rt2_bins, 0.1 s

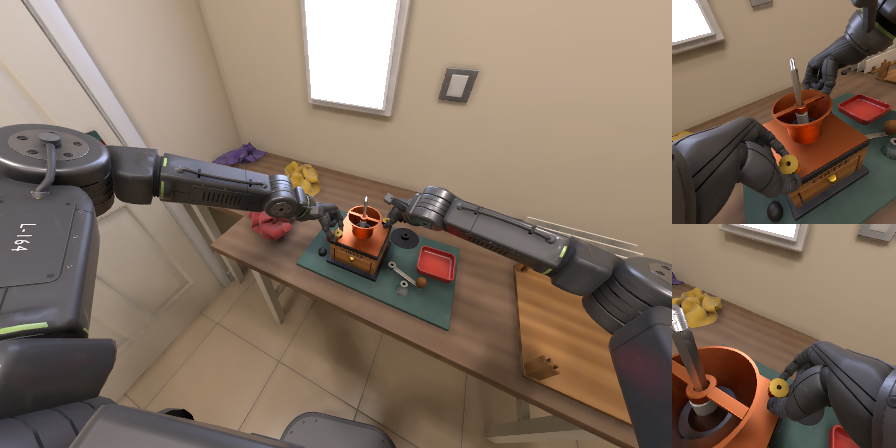R 610 -49 131, 9 43 -90, 98 -22 0, 13, tips 12 22 105, 13 59 105, 5 37 62, -8 34 55, -18 33 50. L 541 84 130, -15 -40 -90, -94 33 1, 13, tips 13 -21 105, 13 -58 106, 5 -37 62, -9 -34 56, -18 -33 50. Base. Camera 136 15 572, 70 12 -70, 18 -98 0

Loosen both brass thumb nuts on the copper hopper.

0 128 128 128 128 128 128 255 128 130 127 128 123 127 128 128 127 128 128 127 128 128 128 128 128 128 128 128 128 255 128 127 127 128 131 127 128 128 128 128 128 128 128 128 128 128 128 128
